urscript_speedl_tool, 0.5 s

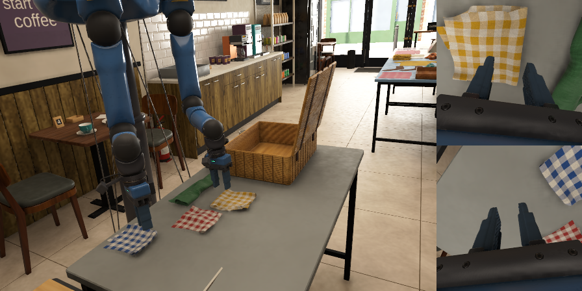R -246 514 813, 9 99 -11, -49 14 86, 29. L -30 586 1160, 7 100 -3, -80 8 60, 44. Base. Camera 1451, -3 34 94, 100 7 0

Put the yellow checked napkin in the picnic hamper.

speedl(in_tool([0.000, 0.000, 0.000, 0.00, 0.00, 0.00]), a=5) # right
rq_move(177) # right
speedl(in_tool([0.003, 0.003, 0.006, -0.01, 0.01, -0.22]), a=5) # left
rq_move(135) # left
set_base([0.000, 0.000, 0.000])
